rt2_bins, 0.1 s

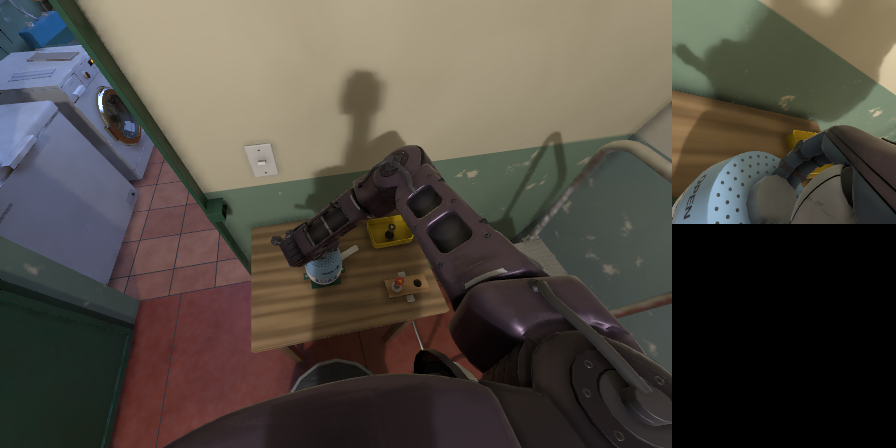R 461 -53 161, 0 0 -100, 71 -71 0, 32, tips 12 17 104, 20 61 105, 5 61 105, -9 36 47, -18 35 43. Base. Head -13 56. Camera 122 -16 795, 55 -12 -82, -22 -98 0

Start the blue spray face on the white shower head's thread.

0 128 128 128 127 128 128 202 128 128 128 128 128 128 128 128 128 128 128 128 128 128 128 128 128 128 128 128
